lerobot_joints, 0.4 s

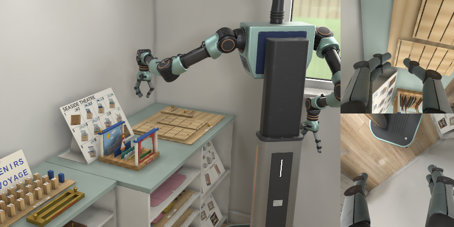R joints -58 6 126 4 -67 -16, 95 -254 -7, 0 0 -100, 94 34 0, 126, tips 0 -75 146, 12 74 147, -12 74 147. L joints 18 57 71 52 -96 48, 453 620 196, 1 2 -100, -43 -90 -2, 26, tips 0 22 145, 12 -21 147, -12 -21 147. Torso joints 841. Base. Camera -1907 722 882, 94 -10 -32, -11 -99 0
{"right_j1.pos": -58.2, "right_j2.pos": 6.4, "right_j3.pos": 125.5, "right_j4.pos": 3.7, "right_j5.pos": -67.1, "right_j6.pos": -16.0, "right_grip.pos": 100, "right_thumb_x.pos": 0.0, "right_thumb_y.pos": -74.9, "right_thumb_z.pos": 145.6, "right_index_x.pos": 11.5, "right_index_y.pos": 73.7, "right_index_z.pos": 146.7, "right_middle_x.pos": -11.5, "right_middle_y.pos": 73.7, "right_middle_z.pos": 146.7, "left_j1.pos": 18.0, "left_j2.pos": 56.6, "left_j3.pos": 71.1, "left_j4.pos": 52.2, "left_j5.pos": -96.1, "left_j6.pos": 48.4, "left_grip.pos": 21, "left_thumb_x.pos": 0.0, "left_thumb_y.pos": 22.0, "left_thumb_z.pos": 145.4, "left_index_x.pos": 11.5, "left_index_y.pos": -21.0, "left_index_z.pos": 146.7, "left_middle_x.pos": -11.5, "left_middle_y.pos": -21.1, "left_middle_z.pos": 146.9, "t1.pos": 840.5, "forward.pos": 0.0, "left.pos": 0.0, "turn_left.pos": 0.0}

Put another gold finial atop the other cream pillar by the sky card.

{"right_j1.pos": -58.4, "right_j2.pos": 6.2, "right_j3.pos": 125.6, "right_j4.pos": 3.5, "right_j5.pos": -67.0, "right_j6.pos": -16.1, "right_grip.pos": 100, "right_thumb_x.pos": 0.0, "right_thumb_y.pos": -74.9, "right_thumb_z.pos": 145.6, "right_index_x.pos": 11.5, "right_index_y.pos": 73.6, "right_index_z.pos": 146.8, "right_middle_x.pos": -11.5, "right_middle_y.pos": 73.6, "right_middle_z.pos": 146.8, "left_j1.pos": 17.4, "left_j2.pos": 57.0, "left_j3.pos": 71.4, "left_j4.pos": 52.9, "left_j5.pos": -95.7, "left_j6.pos": 48.5, "left_grip.pos": 21, "left_thumb_x.pos": 0.0, "left_thumb_y.pos": 22.1, "left_thumb_z.pos": 145.4, "left_index_x.pos": 11.5, "left_index_y.pos": -21.1, "left_index_z.pos": 146.7, "left_middle_x.pos": -11.5, "left_middle_y.pos": -21.1, "left_middle_z.pos": 147.0, "t1.pos": 840.6, "forward.pos": 22.0, "left.pos": -8.7, "turn_left.pos": -10.3}
